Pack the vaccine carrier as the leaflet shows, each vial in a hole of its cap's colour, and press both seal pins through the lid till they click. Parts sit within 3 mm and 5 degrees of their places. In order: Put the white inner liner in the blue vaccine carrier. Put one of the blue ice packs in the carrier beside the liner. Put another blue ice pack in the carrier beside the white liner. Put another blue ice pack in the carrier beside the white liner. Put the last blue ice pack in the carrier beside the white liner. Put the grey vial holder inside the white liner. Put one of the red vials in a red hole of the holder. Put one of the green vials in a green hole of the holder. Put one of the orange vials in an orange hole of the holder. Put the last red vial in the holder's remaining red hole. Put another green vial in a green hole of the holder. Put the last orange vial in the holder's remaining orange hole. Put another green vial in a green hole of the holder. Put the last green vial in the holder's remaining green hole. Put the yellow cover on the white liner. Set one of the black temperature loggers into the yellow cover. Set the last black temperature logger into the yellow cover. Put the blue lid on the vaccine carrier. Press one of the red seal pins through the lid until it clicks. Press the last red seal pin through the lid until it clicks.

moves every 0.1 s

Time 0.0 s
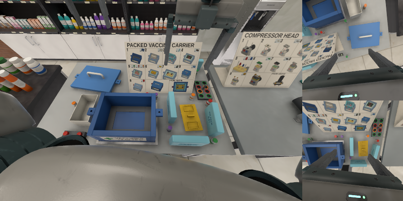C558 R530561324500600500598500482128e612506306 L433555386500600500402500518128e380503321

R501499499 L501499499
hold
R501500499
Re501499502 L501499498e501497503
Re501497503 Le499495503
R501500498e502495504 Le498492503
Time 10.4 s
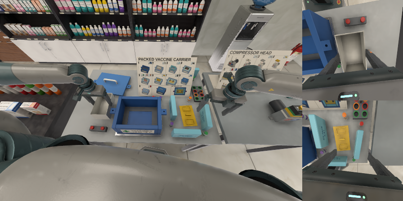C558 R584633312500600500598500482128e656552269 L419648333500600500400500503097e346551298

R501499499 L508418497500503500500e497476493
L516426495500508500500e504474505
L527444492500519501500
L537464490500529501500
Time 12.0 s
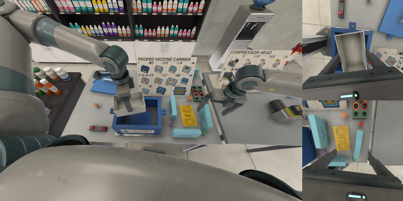C558 R584633312500600500598500482128e655552269 L470622321499600500484500599097e391535341

L530549491500521499500
L519561494
L509559496
L503548497
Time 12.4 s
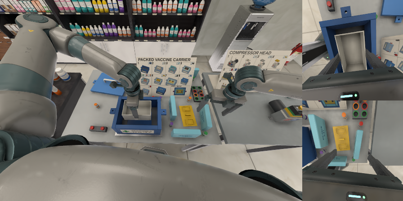C558 R584634312500600500598500482128e655552269 L478639319500600500503500600097e402548347

L500530498
L499515498
L499506499500500500500
hold
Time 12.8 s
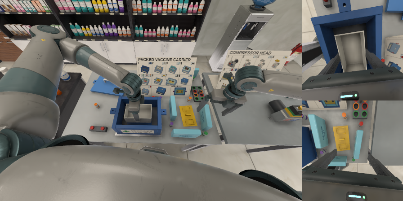C558 R584634312500600500598500482128e656552269 L479647318500600500503500600097e403554347

hold
L499499499
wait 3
L499498499
hold
hold
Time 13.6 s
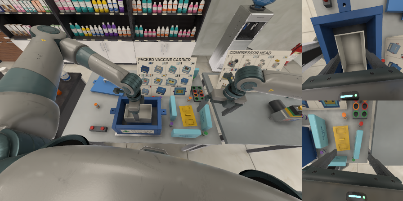C558 R584634312500600500598500482128e655552269 L479647318500600500503500600097e403554347

L499504498
L499510498
L499519498
L499524499
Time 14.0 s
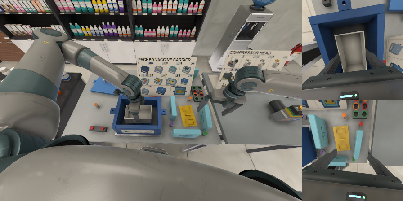C558 R584634312500600500598500482128e655552269 L478651318500600500503500600097e403556347

L499524499e503515500
L499520499e502512500
L499513498
hold
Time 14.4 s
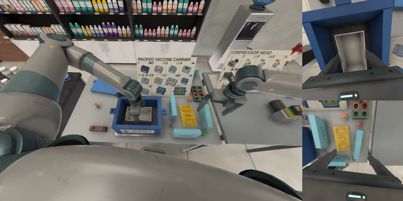C558 R584633312500600500598500482128e655552269 L478656318500600500503500600097e404560347

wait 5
L499500500
hold
hold
L500500500500500500510
L500500500500500500508
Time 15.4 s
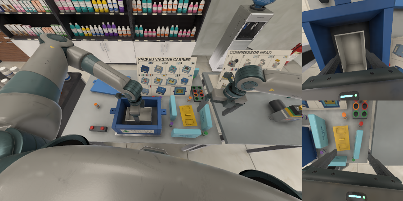C558 R584633312500600500598500482128e655552269 L478657318500600500503500600097e404561347

hold
R499499499
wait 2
R502490498 L499488499
R506478498 L499474499
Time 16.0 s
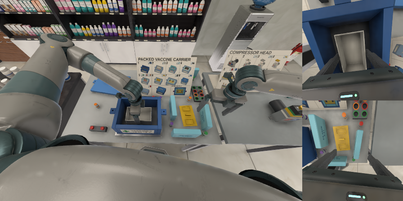C558 R584633312500600500598500482128e656552268 L478656318500600500503500600105e404561347

R513461497 L503453500
R518446495 L508440501500503500500
R522434495 L519444504500514500500
R524428494e509470472 L531458508500526500500
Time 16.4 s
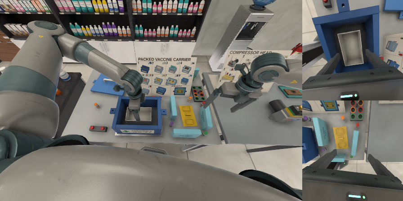C558 R588621311500600500598500482128e658546262 L480643319500600500504500600105e405549348

R524427494e507471474 L541474511500536500500
R523432495e505475478 L549484513500540500460
R519452496e504484483 L552491514500542500460
R514475496 L554495514500543500464
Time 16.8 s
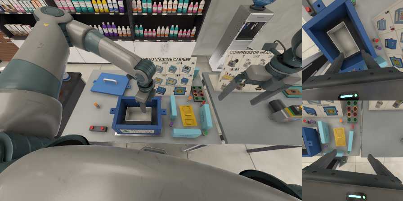C558 R596598310500600501598500482128e660538254 L494634323500600500545500589065e419542352

L555497515500543500500
L556498515500543499500e552496505
L555499515500543499500
L555499515501543499500
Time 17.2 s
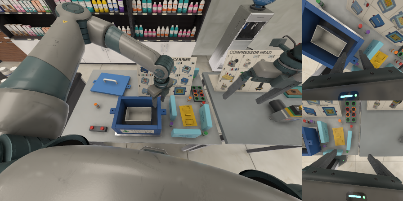C558 R598596309500600500598500482128e660537252 L512634328499600499580501560051e435541353

L554499515501543499500
L553501515501542499500
L548508513500539499500
L542516511500535499500
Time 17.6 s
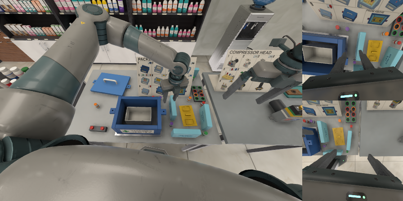C558 R598596309500600500598500482128e660537252 L527634332499600500597501524051e450542353

L529525508500524499500
L518528505501514499500e520520498
L508523502e511515499
Le506507499
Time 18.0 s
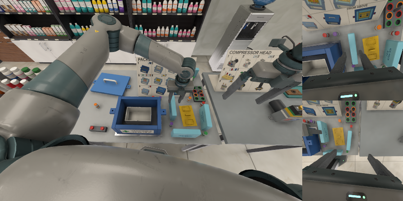C558 R598596309500600500598500482128e660537252 L536643335499600500600501497051e458549352

hold
hold
hold
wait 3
R498498499
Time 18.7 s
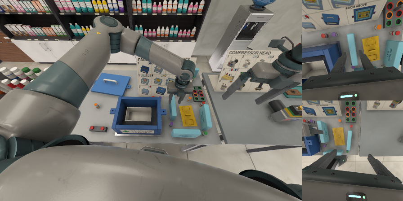C558 R598597309500600500598500482128e660538252 L537645335500600500600500497051e458549352

L499498500
hold
hold
R498499499
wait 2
L499504498
L499509498
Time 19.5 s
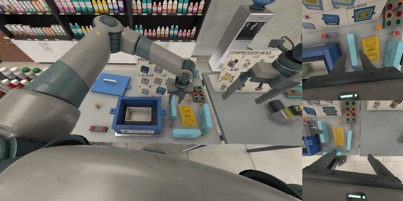C558 R598596309500600500598500482128e660537253 L537645335500600500600500497051e458549352

L499516498
L499520498
L499522499
L499521499
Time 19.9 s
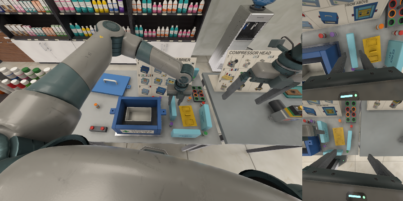C558 R598597309500600500598500482128e660537253 L537650335500600500600500497051e459553352

L499515499
hold
hold
L499500499500500500460
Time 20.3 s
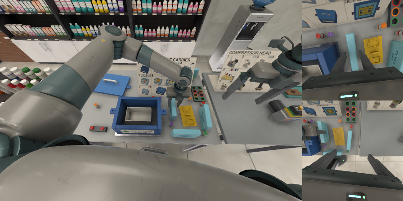C558 R598597309500600500598500482128e660537252 L537654335500600500600500497051e459556352

L499499499500500500460
L499499499500500500460
L499499499500500499490
L499499499500500499490
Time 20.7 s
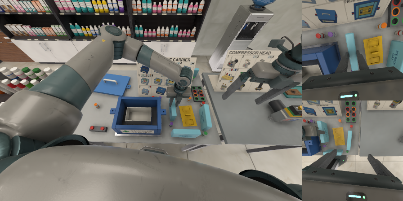C558 R598597309500600500598500482128e660537253 L537654335500600500600500497031e459556352

L499499499500500499490
hold
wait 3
L500488499
L500474499
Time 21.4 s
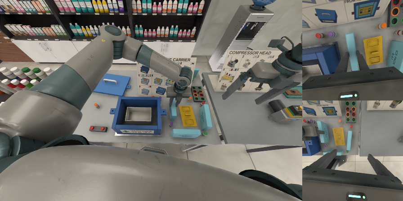C558 R598597309500600500598500482128e660537252 L537653334500600500600500497031e459556352

Re500501500 L500452500e496469501
L499433500e496456500
L498420499e493449499
L496415497e491447497
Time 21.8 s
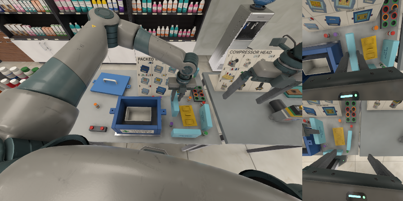C558 R598595309500600500598500482128e660537252 L537633334500600500600500497031e457544352

L483421491e480451497
L467433482500500500500e469456497
L448453473e455466498
L434472466e447477498
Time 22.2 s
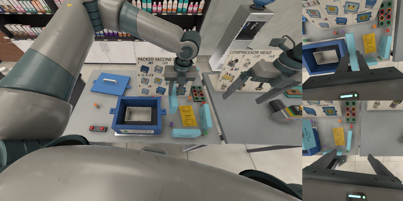C558 R598596309500600500598500482128e660537252 L527614329501600501600499497031e448529351

L427487462e445487497
L429497462e447494497
L444508470e460503498
L462515479e475510500
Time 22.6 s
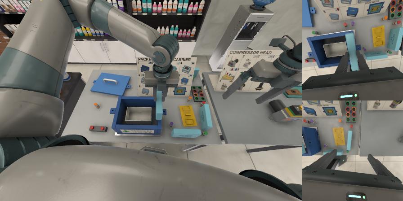C558 R598596309500600500598500482128e661537252 L508613319501600501600499497031e432526351

L479515488e488512501
Le494508501
hold
hold
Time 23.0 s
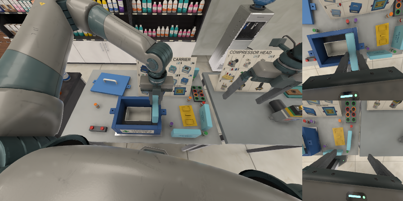C558 R598596309500600500598500482128e660537252 L504617317500600500600500497031e429528351

hold
hold
hold
hold
L499510499
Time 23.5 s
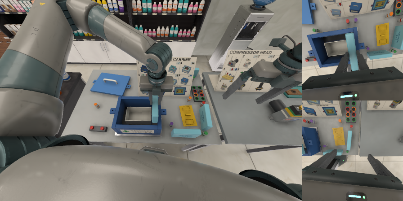C558 R598596309500600500598500482128e660537252 L504617317500600500600500497031e429529351

L499523499
L499539499
L499547499
L499549499
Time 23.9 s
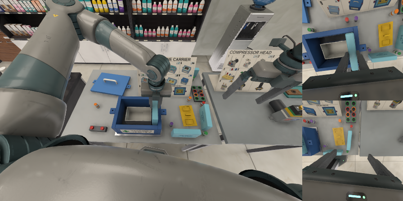C558 R598596309500600500598500482128e660537252 L504627318500600500600500497031e430536353

L499544499e507534503
L499534498e505525502
L499524498e504517501
L499514499
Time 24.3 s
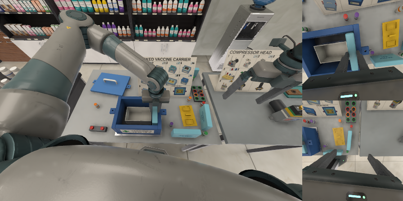C558 R598596309500600500598500482128e660537252 L504639317500600500600500497031e432546353

hold
hold
hold
hold
L499499499500500500510
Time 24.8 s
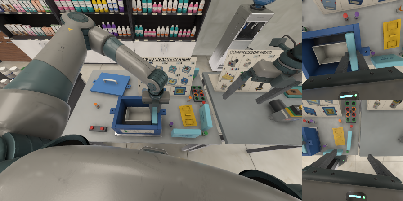C558 R598596309500600500598500482128e660537252 L504641317500600500600500497031e432547353

L499499499500500500508
hold
hold
hold
hold
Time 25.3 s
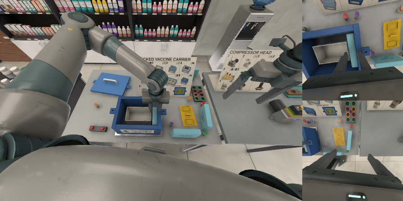C558 R598596309500600500598500482128e660537252 L504641318500600500600500497039e432547354

L499488498
L501477497500498500500
L509471492500490500500
L518475487500480500500
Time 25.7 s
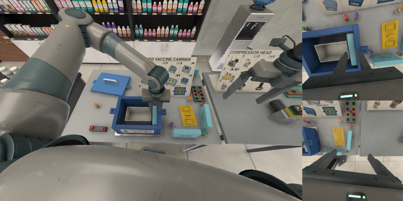C558 R598596309500600500598500482128e660537252 L505636317500600500600500500039e433543353

L528485481500470500500
L534494477500464500512
L538501474500460500500
L539504473500458500500
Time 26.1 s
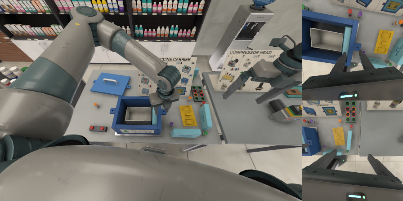C558 R598596309500600500598500482128e660537252 L515633311500600500594500534051e445543354

L540506473500457500500e553513495
L540506473500457500500e552512493
L540506473500458500500
L540506472500458499500
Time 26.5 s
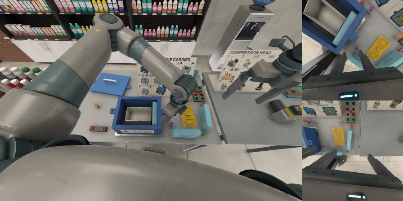C558 R598596309500600500598500482128e660537253 L527636303499600500569501572051e462548352

L540506472500458499500
L540506473501457499500
L538507474501458500500
L534509476500461500500
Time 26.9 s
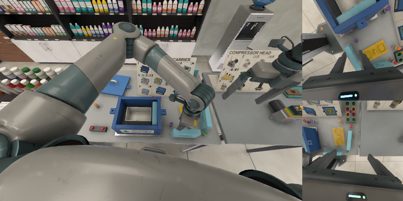C558 R598596309500600500598500482128e660537253 L540638294499600500530500595051e477553347

L526514481500471499500
L518519487500481499500
L509516493
hold
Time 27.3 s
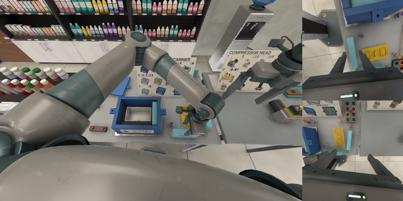C558 R597596309500600500598500482128e660537253 L547643290499600500504500600051e484559344

hold
hold
hold
L500504499
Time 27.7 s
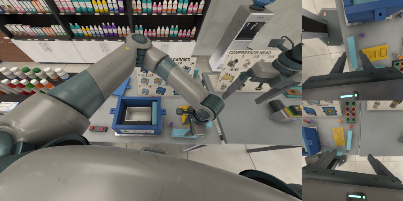C558 R598596309500600500598500482128e660537253 L547644290500600500503500600051e485559344

L500509499500501499500
L500515499
L499520499
L499522499
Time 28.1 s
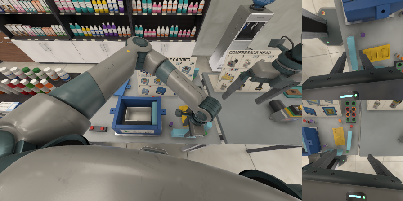C558 R598596309500600500598500482128e660537253 L548649289500600500504500600051e485562343

L499521499
L499514499
hold
L499503499
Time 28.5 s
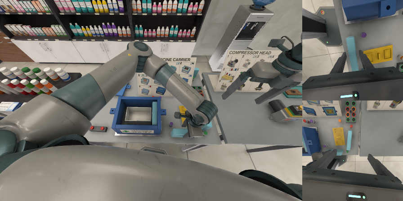C558 R598596309500600500598500482128e660537253 L548654289500600500504500600051e485566343

L499501499500500500460
L499500499500500500460
L499499499500500500460
L499499499500500500490
L499499499500500500490
L499499499500500500490
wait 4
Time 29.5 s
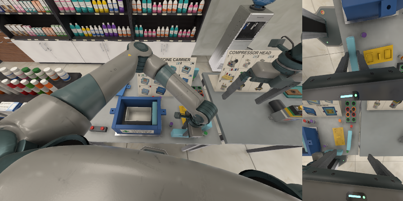C558 R598596309500600500598500482128e660537253 L548654289500600500504500600031e485566343

L499487499
L499473499e502480502
L499451500
L498433500
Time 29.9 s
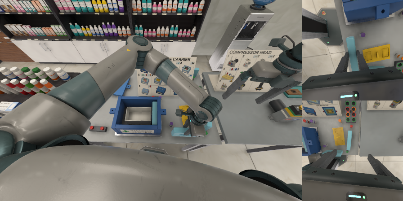C558 R597596309500600500598500482128e660536253 L548645289500600500504500600031e485561343

L492421503
L484419508
L467428519
L451441529
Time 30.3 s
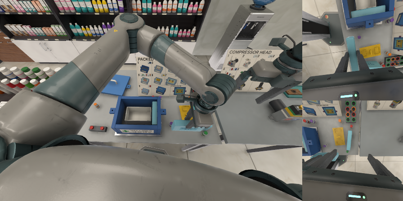C558 R597596309500600500598500482128e659536253 L542622293500600500504500600031e479545346

L437457538
L430469542
L425481545
L424489545e403495508
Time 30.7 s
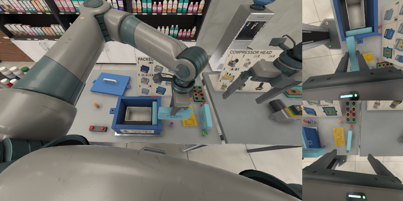C558 R598595309500600500598500482128e660536252 L522612306501600500504500600031e455538352

L423495546501499501500e400498502
L423497546e399501495
L422498546e400502487
L423498546e400503480
